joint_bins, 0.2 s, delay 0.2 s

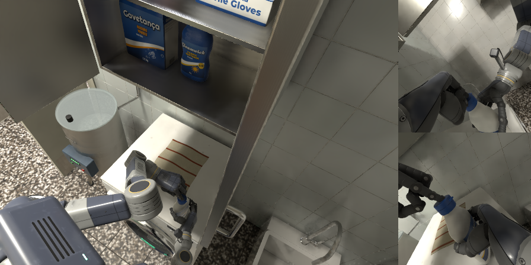R joints 96 30 -139 104 -47 -19 148, 447 -24 116, 40 85 -34, 91 -42 0, 69, tips 16 11 124, 20 95 126, 4 95 126, -12 96 122, -28 93 107. L joints -44 98 126 94 -48 -107 -139, 444 -28 221, 7 -55 -83, -9 83 -55, 0, tips 21 -44 80, 16 -53 126, 6 -44 74, -10 -40 66, -22 -39 60. Torso joints 684. Camera 100 -232 1187, 56 26 -79, 51 -86 8

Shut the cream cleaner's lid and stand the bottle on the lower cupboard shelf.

130 128 127 128 126 129 129 144 128 128 128 128 128 128 128 128 128 128 128 128 128 128 128 127 135 126 132 123 128 130 0 128 128 128 129 129 127 128 128 128 128 128 128 128 128 128 129
